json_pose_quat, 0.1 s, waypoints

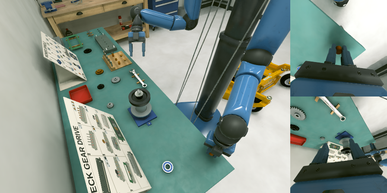R 415 -242 214, 33 47 -82, -82 57 0, 64. L 396 377 38, 0 0 -100, -46 89 0, 20. Base. Camera 722 446 673, -29 -60 -75, -86 50 -7
{"right": {"position": [0.415, -0.242, 0.214], "rotation": [0.265, -0.442, 0.846, 0.138], "gripper": 0.064}, "left": {"position": [0.396, 0.377, 0.038], "rotation": [0.002, 0.238, -0.971, 0.002], "gripper": 0.020}, "base": [0.000, 0.000, 0.000]}

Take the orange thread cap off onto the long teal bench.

{"right": {"position": [0.414, -0.242, 0.214], "rotation": [0.264, -0.438, 0.849, 0.137]}, "left": {"position": [0.395, 0.382, 0.017], "rotation": [0.001, 0.230, -0.973, -0.002], "gripper": 0.000}, "base": [0.000, 0.000, 0.001]}
